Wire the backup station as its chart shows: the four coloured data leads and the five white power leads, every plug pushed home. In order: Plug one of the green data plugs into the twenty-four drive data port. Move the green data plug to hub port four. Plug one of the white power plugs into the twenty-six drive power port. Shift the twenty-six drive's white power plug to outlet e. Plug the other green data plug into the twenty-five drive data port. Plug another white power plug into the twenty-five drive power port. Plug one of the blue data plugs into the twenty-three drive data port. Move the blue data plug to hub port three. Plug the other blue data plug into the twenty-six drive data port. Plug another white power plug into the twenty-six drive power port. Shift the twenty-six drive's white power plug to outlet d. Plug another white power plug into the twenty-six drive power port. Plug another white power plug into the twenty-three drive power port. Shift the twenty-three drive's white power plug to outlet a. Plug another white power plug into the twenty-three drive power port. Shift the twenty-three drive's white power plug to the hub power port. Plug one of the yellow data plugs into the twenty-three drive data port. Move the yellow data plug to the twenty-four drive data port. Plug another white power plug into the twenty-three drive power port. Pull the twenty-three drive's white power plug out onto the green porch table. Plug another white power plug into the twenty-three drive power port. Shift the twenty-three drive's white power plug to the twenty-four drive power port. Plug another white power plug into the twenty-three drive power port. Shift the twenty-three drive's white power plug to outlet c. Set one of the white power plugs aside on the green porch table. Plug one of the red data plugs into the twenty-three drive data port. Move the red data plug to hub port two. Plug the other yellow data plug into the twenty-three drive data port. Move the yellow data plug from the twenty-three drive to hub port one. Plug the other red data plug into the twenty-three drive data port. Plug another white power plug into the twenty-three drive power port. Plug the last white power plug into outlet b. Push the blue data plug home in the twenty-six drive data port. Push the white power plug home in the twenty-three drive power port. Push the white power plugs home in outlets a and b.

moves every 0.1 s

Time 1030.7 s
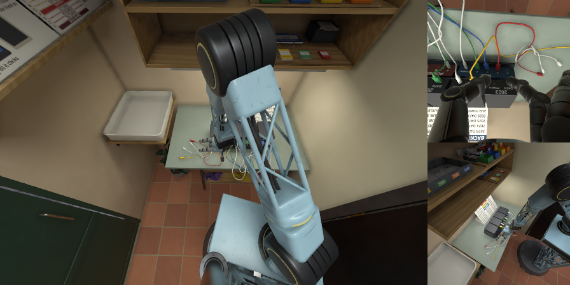C557 R510709382498590543400497501032t500472676i530625657m500527678r470625657e508535321

R510517503508500500500m500496500e486520514
R511520504510499500500t500501500m500499500e481527517
R513524505513500501500t500507498i500498502m500490497r500498502e481535523
R515527506514500501500t500501500i500499500m500499500r500499500e481543527
R515527506514500501500t500503499m500496499e481547527
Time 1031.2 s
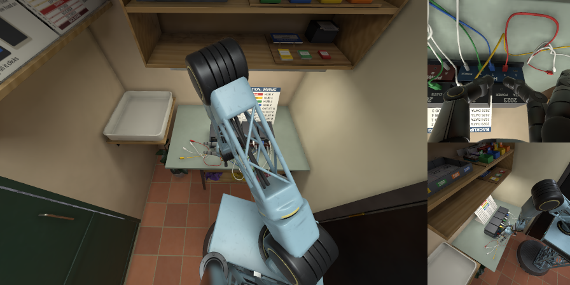C557 R516720385497580560400496500019t500477675i530622659m500520677r470623659e500550331

R513526506513500501500t500508498i500498502m500490497r500498502
R512524506509500500500t500499500i500505496m500501501r500505496
R510522507t500497501i500505496r500505496
R505518508m500507503
R502514507t500495502
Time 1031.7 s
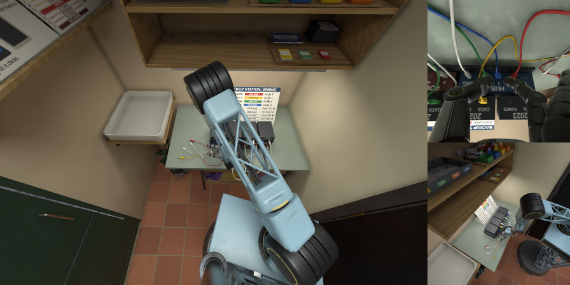C557 R520731389497573568400496500020t500477675i530624658m500521678r470624658e496568341

R500508505
Rt500497501
hold
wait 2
R501506502501500501500
R501512504
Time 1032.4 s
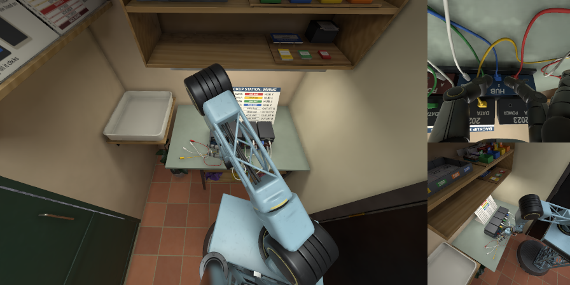C557 R520733390497573568400496500024t500475676i530624657m500521678r470625657e495571343

R501514503t500500499
R500510501t500501500
R500505500
hold
hold
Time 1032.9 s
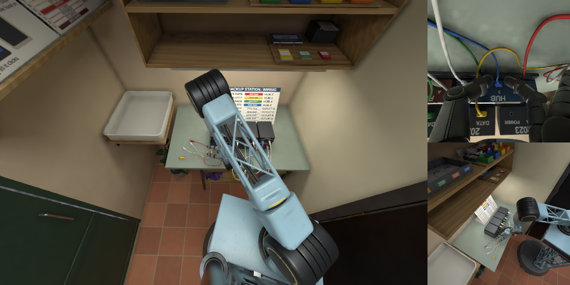C557 R521737391497573569400496500022t500477676i530624657m500521678r470625657e495575345

hold
Rt500503500m500496500
Rt500505500m500495500
Rt500505500m500494500
Rt500502500m500499500
Rt500507498i500498501m500489496r500498501
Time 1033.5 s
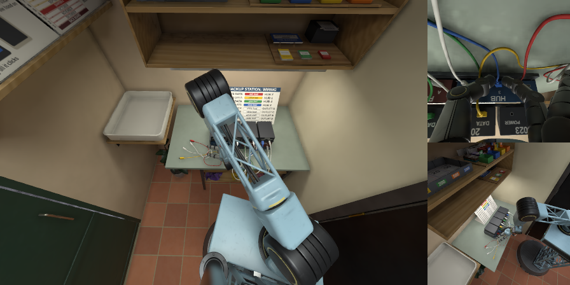C557 R521737391497573569400496500012t500481676i530624657m500516678r470624657e495575345

Rt500501500i500500499m500498500r500500499
Rt500503499i500499500m500494498r500499500
Rt500509497i500496504m500488495r500496504
R500500501t500500501i500501500m500502501r500501500
R499500502i500502499m500505502r500502499
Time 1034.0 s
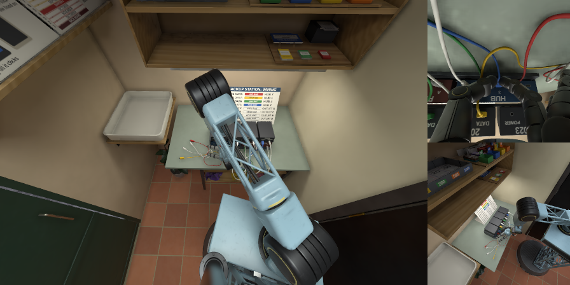C557 R521737391496573568400496500002t500485675i530623659m500510676r470623659e495575345

R499500503500500499500m500506503
R498500504t500498501
R498500504m500501501
R499500504m500500499
R499500504
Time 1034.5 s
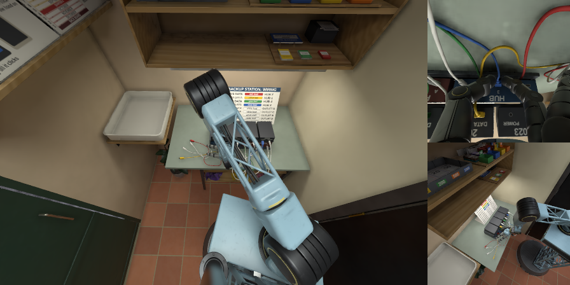C557 R520737393497573568400497500009t500483676i530625657m500515678r470625657e494575344

R498500505
R498500506
R498500507
R499500508t500501500
R499500508
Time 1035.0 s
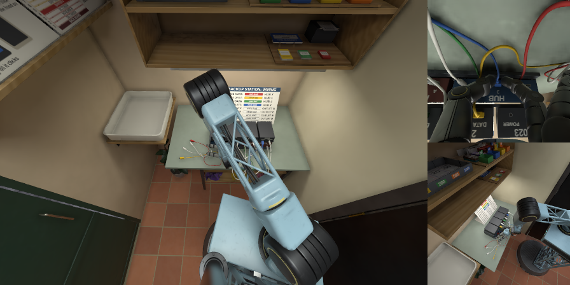C557 R520737394498573568400497500009t500482676i530625657m500515678r470625657e494575344

R499500508t500501500
Rt500501500
hold
Rt500503499m500495499
Rt500507498i500497503m500490497r500497503
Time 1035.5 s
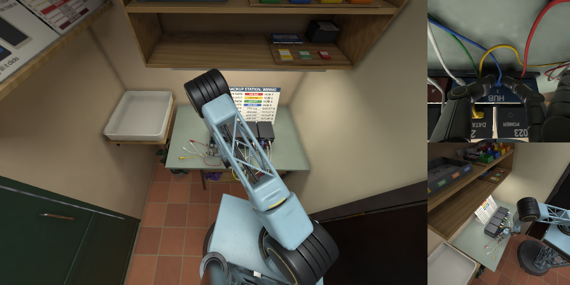C557 R519737394497573568400497500012t500482676i530625657m500517678r470625657e494575344

Rt500508497i500493506m500488496r500493506
Rt500509497i500491507m500487496r500491507
Ri500492507m500487495r500492507
Rt500510496i500493505m500486494r500493505
R499500502500500501500t500507497i500498502m500489496r500498502
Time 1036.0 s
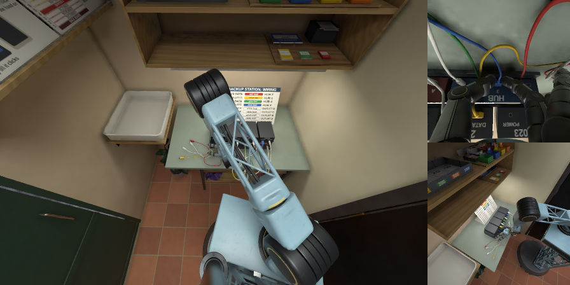C557 R519737394497573568400497500010t500482676i530614666m500516678r470614666e494575344

R499500499t500501499i500505496m500497499r500505496
R499501498t500496500i500510492m500504500r500510492
R499501499t500495500i500506495m500505500r500506495
Rt500495500i500505496m500506500r500505496
Rt500496500i500504496r500504496
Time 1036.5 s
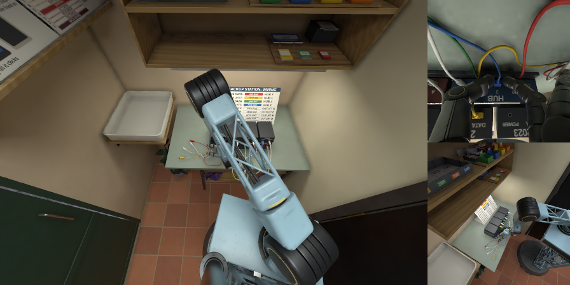C557 R519737393497573568400496500017t500478676i530622660m500519677r470622660e495575344

R500500500t500496500i500503497m500505501
Ri500503497m500505501r500503497
R500500499i500504496r500505496
R500499496r500503497
R500497493r500503497
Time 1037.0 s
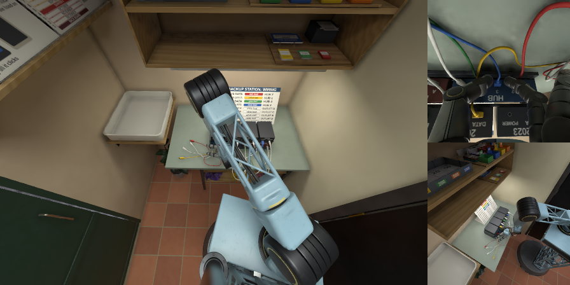C557 R519737392497573568400496500024t500476675i530622660m500522678r470624658e494575344

R500493495i500505496m500503501
R501488497t500501501m500500501
R501481495t500501500i500503497m500498500
R500475491t500502500
R499472488
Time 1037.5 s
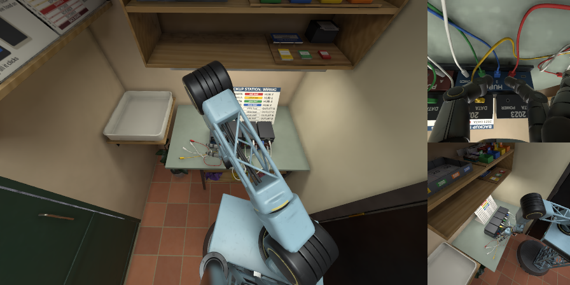C557 R519728389496573568400496500023t500476676i530625656m500522678r470625657e495567340

R500472488
R500473488m500499500
R500476489
R500485493
hold
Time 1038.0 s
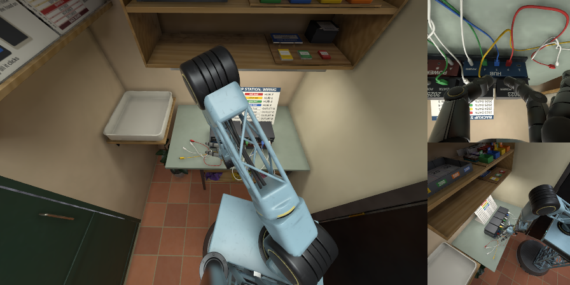C557 R519717384497573568400496500021t500477676i530625656m500521678r470625657e497555333

R500500501
hold
hold
hold
Rt500496502m500504501
Rt500479506m500522505
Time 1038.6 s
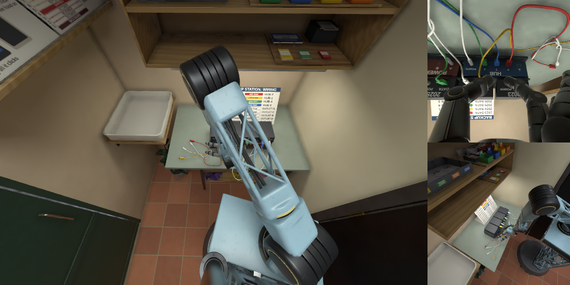C557 R519717384497573568400496500022t500476676i530625656m500522678r470625657e497554332

Rt500457507m500547505
Rt500440500m500560499
Rt500446495m500549495
Rt500465493
Rt500483494
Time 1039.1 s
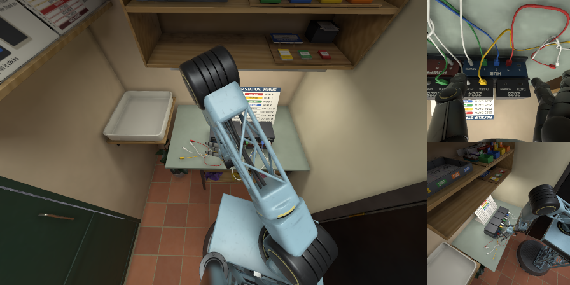C557 R519717384497573568400496500150t500413679i530625656m500587680r470625657e497554332

hold
Rm500500499
Rt500498497m500499499
Rt500511504m500481506
Rt500528509m500480506
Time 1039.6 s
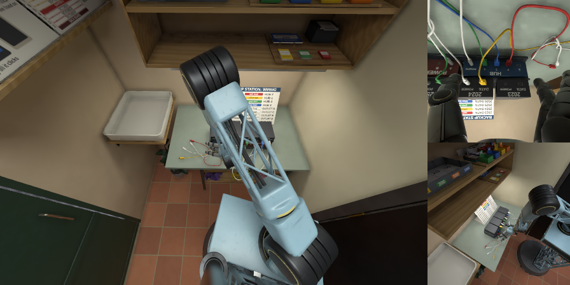C557 R519717384497573568400496500152t500410676i530625656m500586679r470625657e497554332

Rt500530509m500480505
Rm500480504
Rt500513502m500480502
Rt500509500m500480501
Rt500508500m500484500
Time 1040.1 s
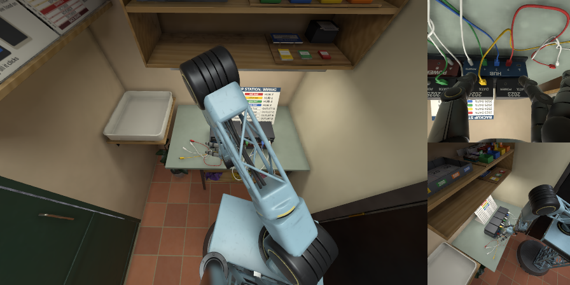C557 R519717384497573568400496500091t500439685i530625656m500553686r470625657e497554332

Rt500508499m500488499
Rt500511499m500490499
Rt500512498m500492498
Rt500513497m500494498
Rt500508497m500498497
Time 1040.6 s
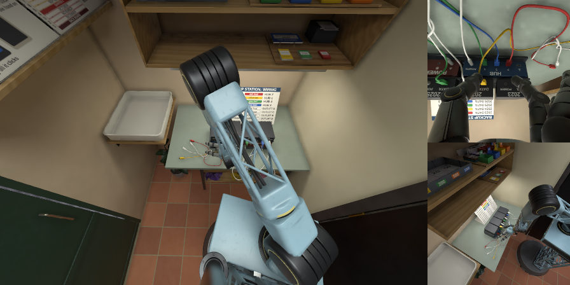C557 R519717384497573568400496500060t500454683i530625656m500537684r470625657e497554332

R497495497t500482493m500505489
R491487493500499500500t500483494m500503484
R487481490499494501500t500488495m500499481
R486481490498488502500t500501498m500495486
R484483492497482504500t500507499m500492492
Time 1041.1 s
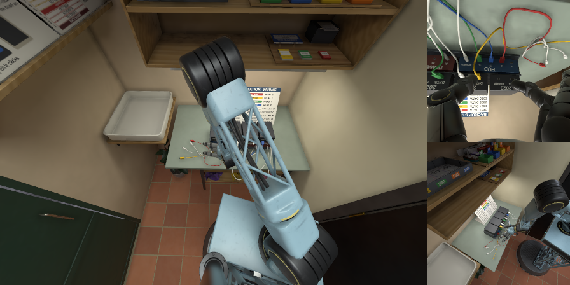C557 R515712381493574567400495495070t500443676i530625656m500536665r470625657e500547328

R477485492496478505500t500510496m500491497
R469487494496475506500t500511491m500494499
R464492496496474506500t500512487m500494500
R462496499496473505500t500511485m500495500
R461499500497473504500t500510489m500495500
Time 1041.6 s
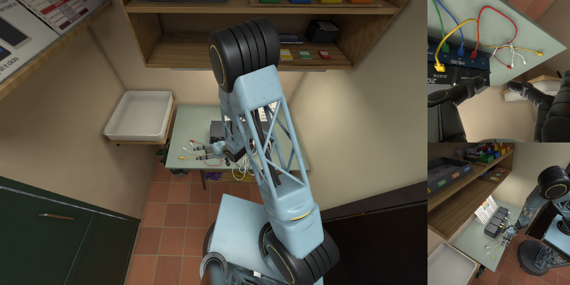C557 R497706377460576552413486453041t500461664i530625656m500525660r470625657e515540330

R461500501497473504500t500509494
R461501501497473503500t500507498
R462502501497473502500t500506500
R463503501498474501500t500506501
R464504501498475501500t500502500i500499501m500499499
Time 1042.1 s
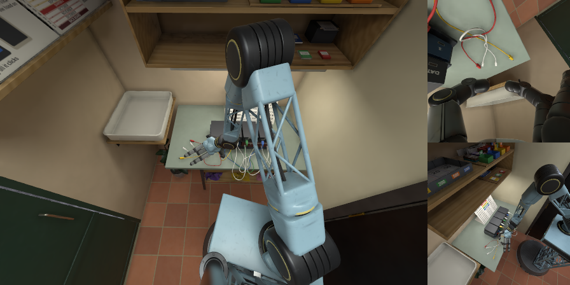C557 R477707377440576525443481420028t500471658i530625656m500522660r470625657e523542336

R465506501498476500500t500504499i500496503m500494498r500497503
R466507502498477499500t500501500i500500501m500501500r500500501
R466508502499477498500t500501500m500499500
R466511503499477498500t500502500m500503501r500501499
R465515503499476497500t500502500
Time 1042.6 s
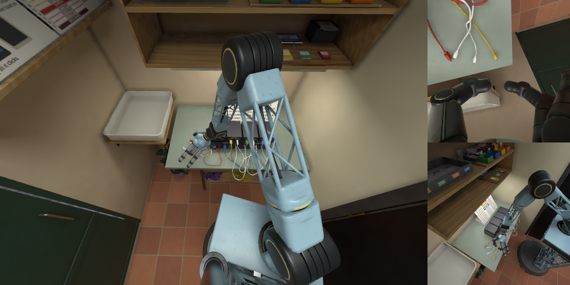C557 R459711377437577497480480404024t500474658i530624657m500520660r470624658e520550341

R468522504499477496500
R472528504500479496500r500502498
R481534503500485497500
R490536501
R497534500
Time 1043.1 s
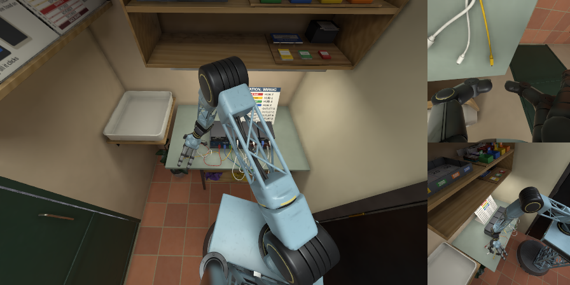C557 R447726378445581478509479403023t500475658i530624657m500522660r470623659e505567346

R500528500
R501518500
hold
R500501500
hold
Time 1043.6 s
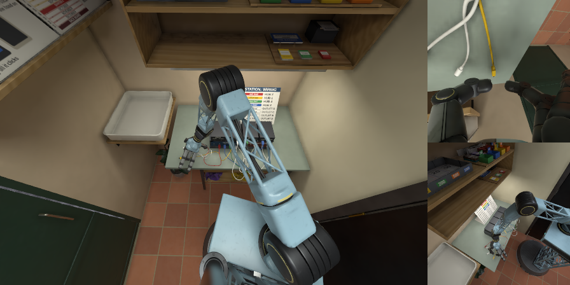C557 R447734378445581478508480402023t500475658i530624657m500522660r470623659e505574349

R500500500
hold
hold
R494506499500502500500
R483516498500504501500
R482517498499504501500
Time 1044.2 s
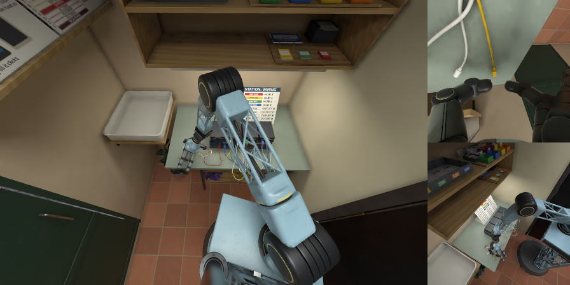C557 R444737378444580480506480402023t500475658i530624657m500522660r470623659e504576350

R490509499500503500500
hold
hold
hold
R500502501
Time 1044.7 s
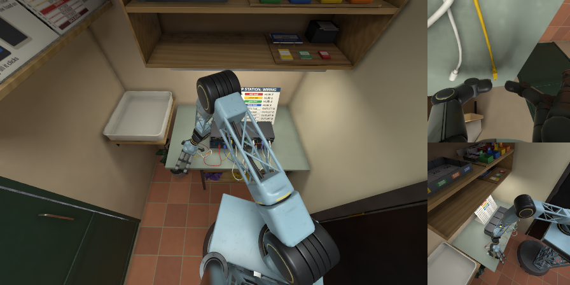C557 R441739378443580481503479402023t500475658i530624657m500522660r470623659e503578350

R500504500
R501505500500500501500
R501506500
R501506500
R499505500
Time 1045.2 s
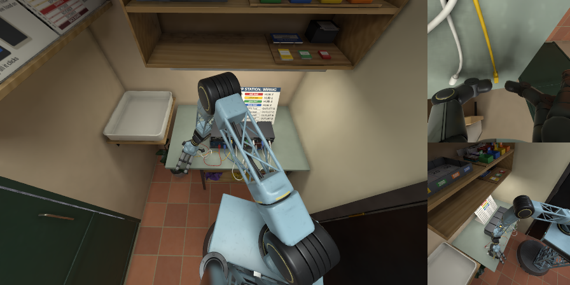C557 R442742378443580481503479402023t500475658i530624657m500522660r470623659e503581352

R499504500
R500504500
R501505499
R500505500
R500505500
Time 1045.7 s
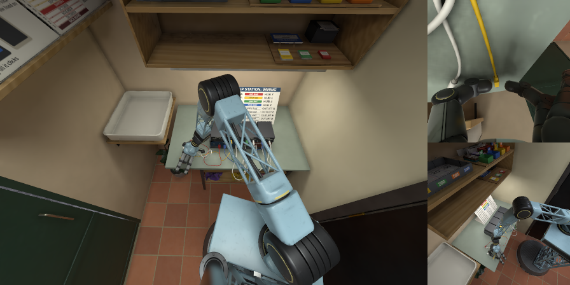C557 R441744378443580481503479402023t500475658i530624657m500522660r470623659e503583353

R500504500
R500504500
R500504500
R500500500
hold
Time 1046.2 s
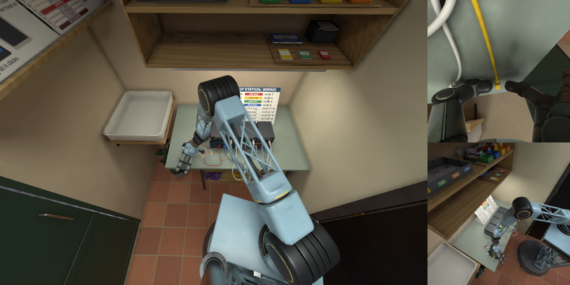C557 R441745378443580482503480402022t500476657i530624657m500522660r470623659e503584353

Rt500499501
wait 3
Rt500500501m500499500r500502498
Rt500504500m500496500
Rt500505500m500495500
Rm500495500
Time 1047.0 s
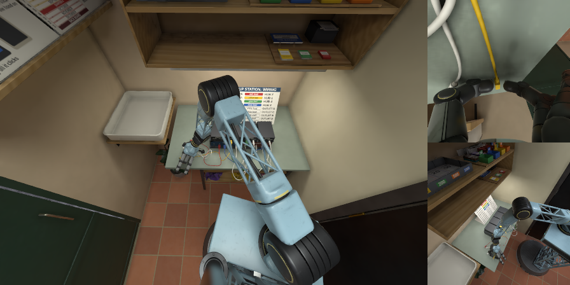C557 R441745378443580481503480402016t500479658i530624657m500518660r470622659e503584353

Rt500504500m500495500
Rm500495500
Rt500503500m500495500
Rt500504500m500495500
Rt500501499m500498499
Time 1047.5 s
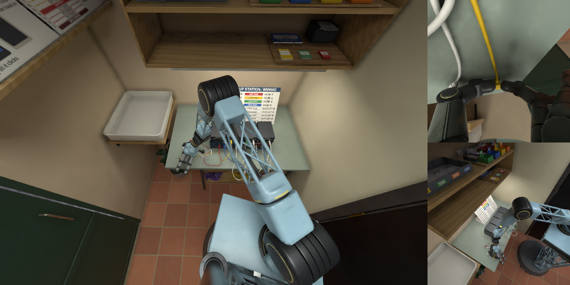C557 R441745378443580481503480402007t500482658i530624657m500513661r470622659e503584353

Rt500508495i500496504m500487492r500500499
Rt500514490i500493506m500477483r500496503
R500501499t500517488m500472479r500493506
Rt500517489i500492506m500474482r500493505
R501501500t500518489i500492506m500473482r500495503
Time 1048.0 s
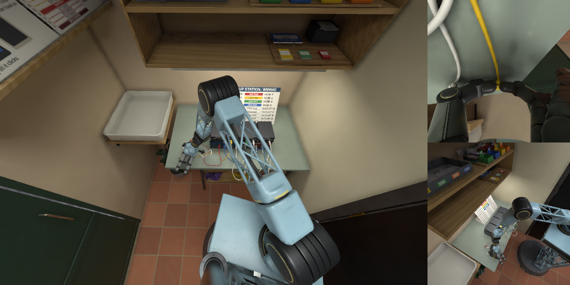C557 R441746378443580481503480402004t500484656i530616664m500511658r470612667e503584353

Ri500492506r500496503
Ri500492505r500493504
Ri500492505r500492505
Rt500517489i500492505r500496502
Ri500492505r500496502
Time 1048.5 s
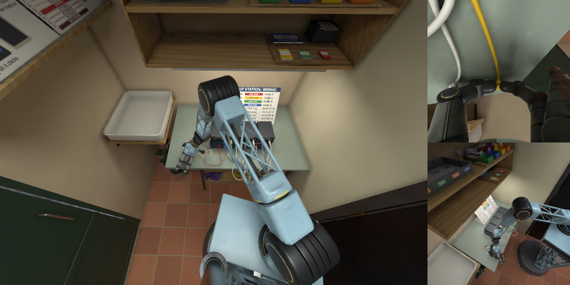C557 R441746378443580481504480402004t500484657i530604672m500511658r470604672e503584353

Ri500493504r500496502
Ri500496502r500495503
R500500500
R500498500i500498501r500497501
R500495500
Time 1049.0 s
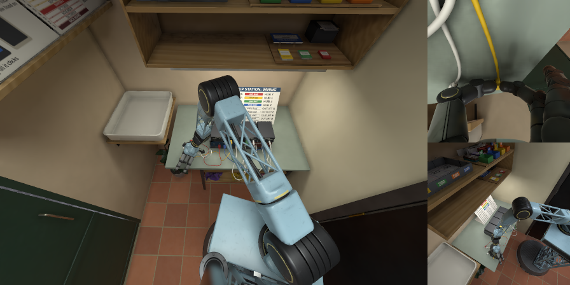C557 R441745378443580481503480402004t500484657i530598675m500511659r470598675e503584353

R500490500
R500485500i500499500r500497501
R500481500
R500478499
R500483499i500498501
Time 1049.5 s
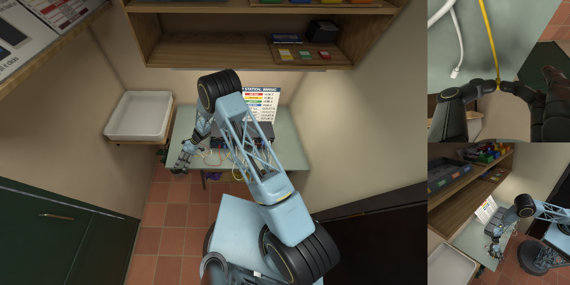C557 R441737378443580482503480402004t500484657i530597675m500511659r470595676e503577350

hold
hold
hold
hold
Ri500506497r500506497
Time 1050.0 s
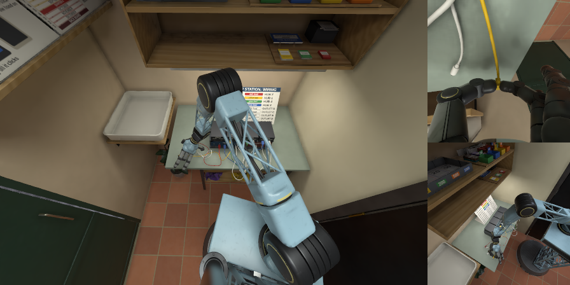C557 R441736378443580481503480402004t500484657i530595676m500511659r470595676e503576350

Ri500518490r500518490
Ri500518489r500518490
Ri500518489r500517489
Ri500516487r500516487
Ri500514489r500513489
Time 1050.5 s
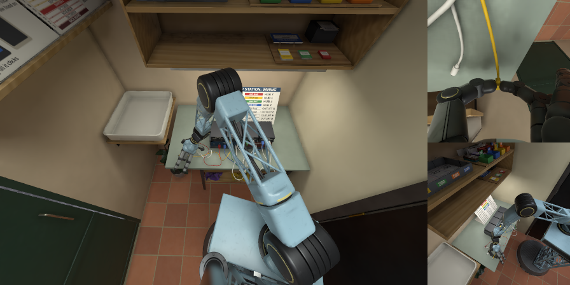C557 R441736378443580481503479402004t500484657i530620661m500511659r470620661e503576350

hold
hold
hold
R505494499497502500500
R511488498494505500500
R515484498490511502500
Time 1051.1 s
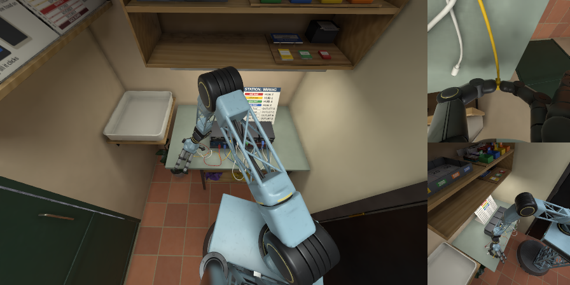C557 R443735378442579480502477403004t500484657i530627655m500511659r470626656e505574349

R516483497487516503500
R517480497485520505500
R519478496484523508500
R522477496484524510500
R525478497484524511500
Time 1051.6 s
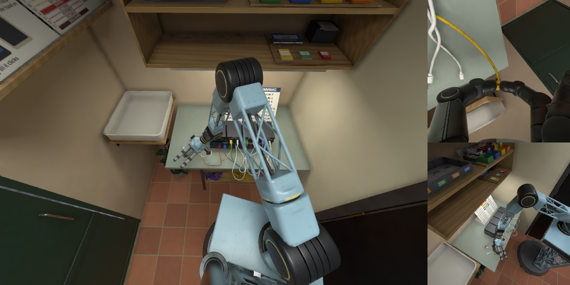C557 R452723376428568485471451418004t500484657i530626655m500511659r470626655e519568353

R526480497484524513500
R528483497485523515500
R530485498486523516500
R531487498487523517500
R533490497487522518500
